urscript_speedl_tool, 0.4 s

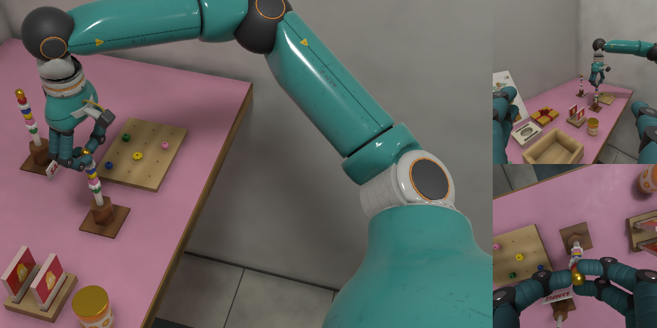R -260 690 657, 1 100 0, -51 0 -86, 1, tips 0 -10 129, 12 10 130, -12 5 130. L -206 503 137, -35 7 93, 93 6 35, 126, tips 0 75 145, 12 -74 147, -12 -74 147. Base. Camera 1654, 0 73 68, 100 0 0

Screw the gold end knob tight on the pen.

speedl(in_tool([0.001, 0.002, 0.000, 0.01, -0.01, 1.04]), a=5) # right
rq_move(255) # right
set_thumb([0.000, 0.000, 0.000]) # right
set_index([0.000, 0.000, 0.000]) # right
set_middle([0.000, 0.000, 0.000]) # right
speedl(in_tool([0.000, 0.000, 0.000, 0.00, 0.00, 0.00]), a=5) # left
rq_move(0) # left
set_thumb([0.000, 0.000, 0.000]) # left
set_index([0.000, 0.000, 0.000]) # left
set_middle([0.000, 0.000, 0.000]) # left
set_base([0.000, 0.000, 0.000])
